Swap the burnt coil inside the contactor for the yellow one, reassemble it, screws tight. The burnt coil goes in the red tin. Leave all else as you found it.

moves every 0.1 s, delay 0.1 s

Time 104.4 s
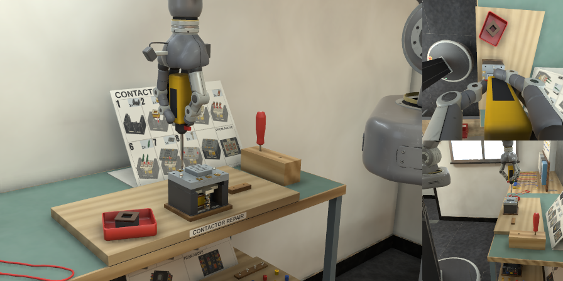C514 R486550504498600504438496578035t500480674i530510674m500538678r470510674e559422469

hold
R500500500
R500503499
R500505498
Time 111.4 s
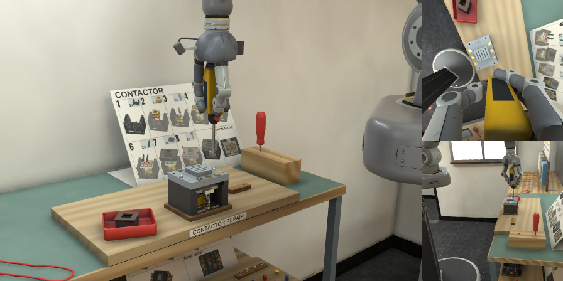C514 R505549527500600504474496597035t500480674i530510674m500538678r470509674e565421472

R524504530500518500500e506505513
R524504531501518500500
R523504530501518501500
R523504529501518501500
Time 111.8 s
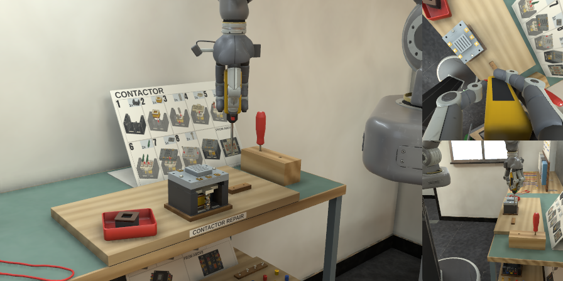C514 R516552541501600504502496600035t500480674i530510674m500538678r470509674e567424478

R524504529501518500500
R524504530500518500500
R524505530500518500500
R524504530501518500500
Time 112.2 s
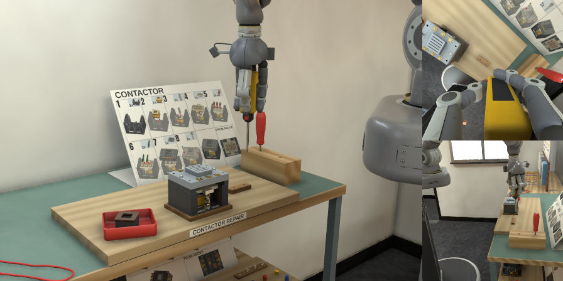C514 R526554554501600504530496595035t500480674i530510674m500538678r470509674e568427483

R523504530501518500500
R523504530501517500500
R524504530500517500500i500497499r500496499
R524504530500518500500e505514518
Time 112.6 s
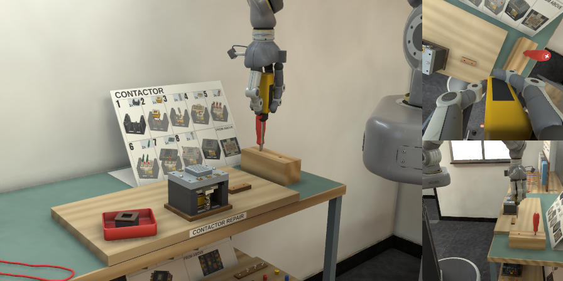C514 R537556567502600504555496583035t500480674i530510674m500538678r470509674e569432490

R524504530501518500500
R523504528501517500500
R518503523501514500500
R513502516501510500500
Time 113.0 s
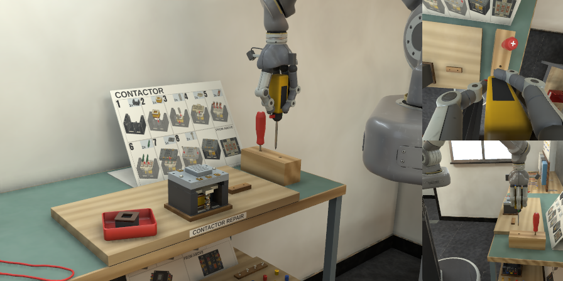C514 R548559581503600503576496565035t500480674i530510674m500538678r470509674e571438498

R506500508501505500500
R502499502
R500498500
hold
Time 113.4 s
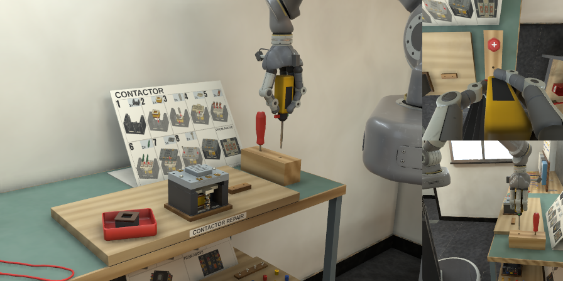C514 R551560585503600503582496557035t500480674i530510674m500538678r470509674e571441500

hold
hold
R500502499499498500500
R499506498499496501500
R500510499
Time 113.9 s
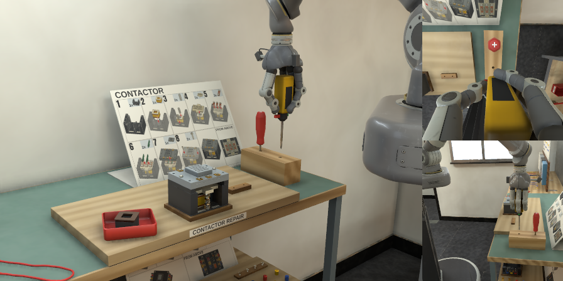C514 R551560585503600502581496559035t500480674i530510674m500538678r470509674e571441501

R500511500500499500500
R500512499
R499513499
R500516500
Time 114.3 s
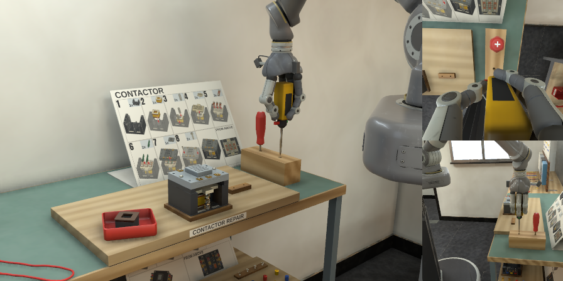C514 R551565585502600502579497561035t500480674i530510674m500538678r470509674e571443502

R500520500
R500524500
R500525499
R500520499
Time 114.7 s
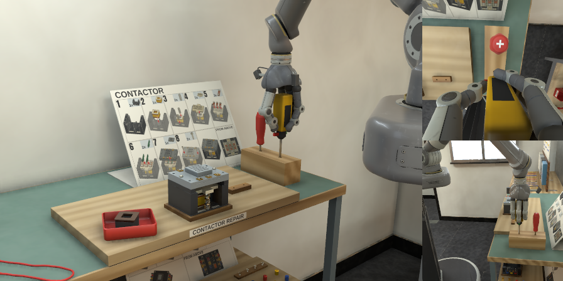C514 R551575585502600502579497561035t500480674i530510674m500538678r470509674e570448506

R500514500
R500506500
hold
hold
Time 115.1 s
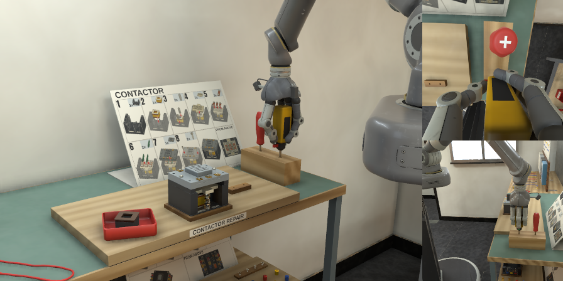C514 R551582585502600502579497561035t500480674i530510674m500538678r470509674e569452508

hold
hold
R500501500t500513495i500498500m500487498r500498499
Rt500501500i500499500m500499500r500499500
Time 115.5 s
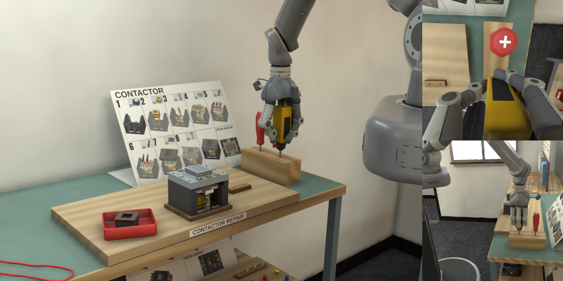C514 R551582585502600502579497561035t500480674i530510674m500538678r470509674e569451508

R501500500t500499500i500501500m500501500r500502500
R503500502t500498500i500503500m500502500r500503500
R504500503t500497499i500505500m500503500r500505500
R504500503t500490500i500516502m500508500r500516502
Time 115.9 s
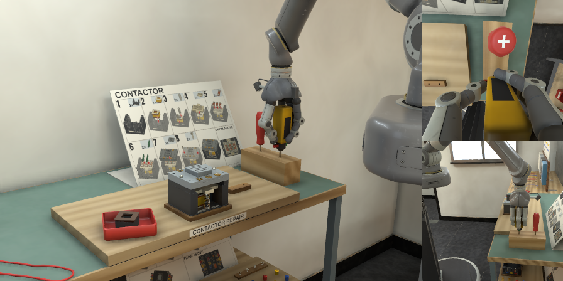C514 R552582585502600502579497561040t500477674i530511674m500541678r470510674e569452508

R504499503t500478501i500526503m500517500r500526504
R504496503t500470501i500538503m500528499r500538504
R504487502t500470501i500549499m500534497r500548500
R502476500t500471501i500541499m500527499r500544498e506488493
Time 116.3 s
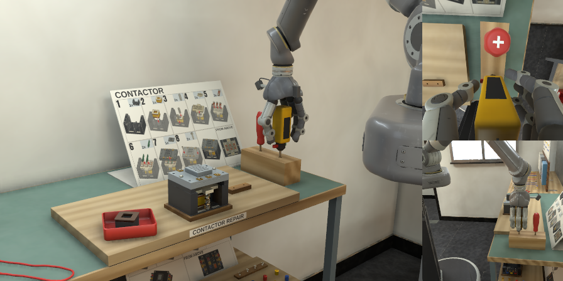C514 R553581586502600502579497561084t500455675i530541678m500562678r470540678e570452509

R500463499t500476500i500528500m500522500r500529499e507482489
R500453500t500472500i500520501m500509502r500520501
R499450500t500474500i500519501m500506500r500518501
R500453500m500502500r500512501
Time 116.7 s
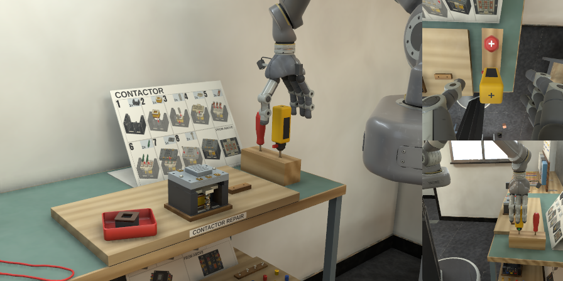C514 R554563586502600503580497561142t500424677i530581678m500589678r470580678e572444503

R504463499t500491500m500502500r500507500
R511474497t500494499
R522483496498500501500r500501500
R529490495
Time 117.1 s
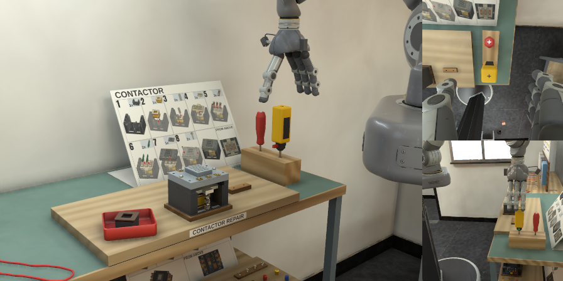C514 R557548585502600502579497561152t500409676i530591678m500591678r470590678e574437497

R530495494499500501500t500499500
R525499494499500501500
R514500497499500501500
hold
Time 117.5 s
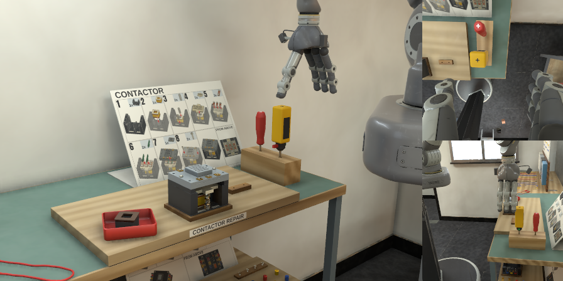C514 R569546583500600501579499561152t500407676i530591678m500591678r470591678e581433495

hold
hold
hold
hold
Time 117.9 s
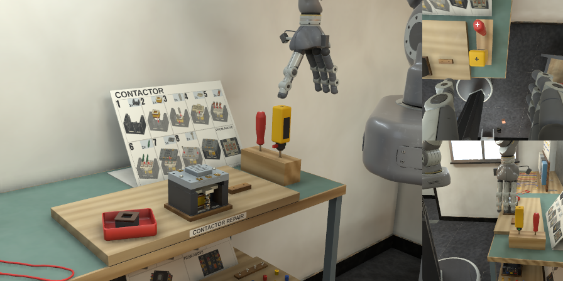C514 R569546583500600500579500561152t500407676i530591678m500591678r470591678e581433495

hold
hold
hold
hold
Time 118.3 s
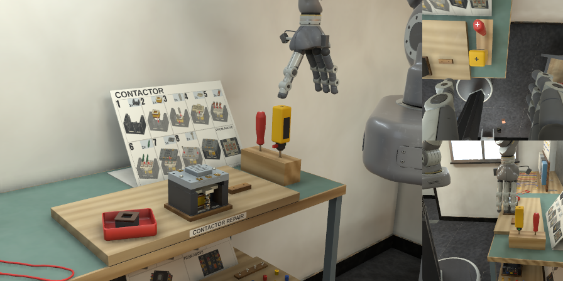C514 R569546583500600500579500561152t500407676i530591678m500591678r470591678e581433495

hold
hold
hold
hold
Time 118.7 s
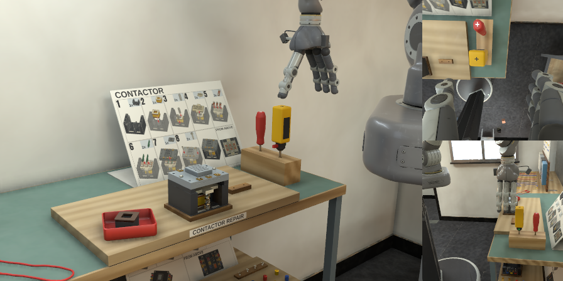C514 R569546583500600500579500561152t500407676i530591678m500591678r470591678e581433495

done
